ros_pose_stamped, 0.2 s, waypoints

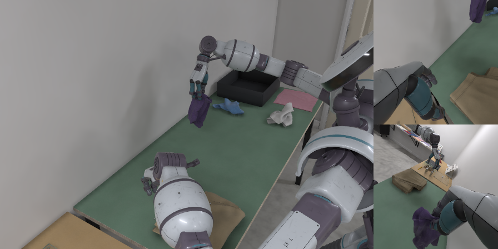R 773 -248 1167, 0 1 -100, 1 100 1, 3, tips 22 40 154, 30 64 155, 7 63 154. L 591 338 1066, 0 0 -100, -94 35 0, 70, tips 22 -13 153, 30 -103 155, 6 -103 155. Base. Camera 22 1016 1905, 47 -71 -52, -84 -54 -2
right_pose: {position: {x: 0.7735, y: -0.2483, z: 1.1670}, orientation: {x: 0.004, y: 1.000, z: 0.004, w: 0.001}}
right_gripper: {position: 0.0029}
right_thumb: {thumb_x: 0.0222, thumb_y: 0.0401, thumb_z: 0.1540}
right_index: {index_x: 0.0299, index_y: 0.0636, index_z: 0.1552}
right_middle: {middle_x: 0.0071, middle_y: 0.0632, middle_z: 0.1542}
left_pose: {position: {x: 0.5913, y: 0.3382, z: 1.0661}, orientation: {x: 0.572, y: -0.820, z: -0.001, w: 0.001}}
left_gripper: {position: 0.0701}
left_thumb: {thumb_x: 0.0216, thumb_y: -0.0127, thumb_z: 0.1534}
left_index: {index_x: 0.0298, index_y: -0.1032, index_z: 0.1548}
left_middle: {middle_x: 0.0059, middle_y: -0.1033, middle_z: 0.1546}
base: {forward: 0.0000, left: 0.0000, turn_left: 0.000}

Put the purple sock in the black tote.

right_pose: {position: {x: 0.7730, y: -0.2487, z: 1.1674}, orientation: {x: 0.009, y: 1.000, z: 0.002, w: -0.001}}
right_gripper: {position: 0.0000}
right_thumb: {thumb_x: 0.0259, thumb_y: 0.0802, thumb_z: 0.1368}
right_index: {index_x: 0.0281, index_y: 0.0367, index_z: 0.1422}
right_middle: {middle_x: 0.0071, middle_y: 0.0512, middle_z: 0.1475}
left_pose: {position: {x: 0.5908, y: 0.3370, z: 1.0663}, orientation: {x: 0.572, y: -0.820, z: -0.001, w: 0.001}}
left_gripper: {position: 0.0702}
left_thumb: {thumb_x: 0.0215, thumb_y: -0.0126, thumb_z: 0.1532}
left_index: {index_x: 0.0298, index_y: -0.1031, index_z: 0.1549}
left_middle: {middle_x: 0.0059, middle_y: -0.1035, middle_z: 0.1546}
base: {forward: -0.0004, left: -0.0538, turn_left: 0.000}
